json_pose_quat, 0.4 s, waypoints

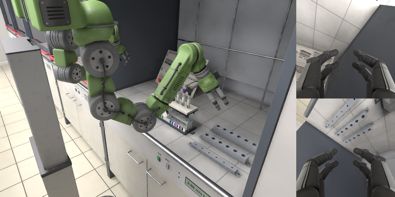R 523 -368 289, 47 -32 -82, 57 82 0, 40, tips 18 -28 147, 18 28 147, -18 28 147, -18 -28 146. L 510 444 270, 37 21 -91, -50 87 0, 36, tips 19 26 147, 18 -26 147, -18 -26 147, -18 26 147. Base. Camera -159 -802 695, 52 72 -46, 81 -59 -1
{"right": {"position": [0.523, -0.368, 0.289], "rotation": [0.285, 0.285, 0.911, -0.087], "gripper": 0.040, "thumb": [0.018, -0.028, 0.147], "index": [0.018, 0.028, 0.147], "middle": [-0.018, 0.028, 0.147], "ring": [-0.018, -0.028, 0.146]}, "left": {"position": [0.510, 0.444, 0.270], "rotation": [0.208, -0.254, 0.943, 0.055], "gripper": 0.036, "thumb": [0.019, 0.026, 0.147], "index": [0.018, -0.026, 0.147], "middle": [-0.018, -0.026, 0.147], "ring": [-0.018, 0.026, 0.147]}, "base": [0.000, 0.000, 0.000]}

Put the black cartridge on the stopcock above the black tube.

{"done": true}
